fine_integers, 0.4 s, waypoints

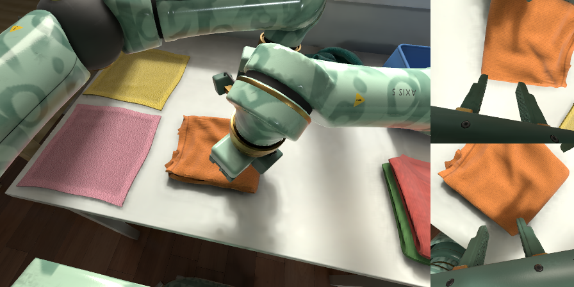R 399 9 102, 15 11 -98, 80 -59 6, 44. L 541 -8 98, -11 12 -99, 1 99 12, 44. Base. Head 12 57. Camera 216 14 446, 53 11 -84, 20 -98 0
39891,880,10179,-27650,-14089,-2878,4391,54107,-815,9829,-4,-30293,-1825,4412,0,0,0,2016,10012

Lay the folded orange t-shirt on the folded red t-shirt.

40138,-1144,9623,-29554,-7358,-3100,4391,54077,-2644,8919,34,-30242,-2233,4412,-2,1,-3,2024,10009
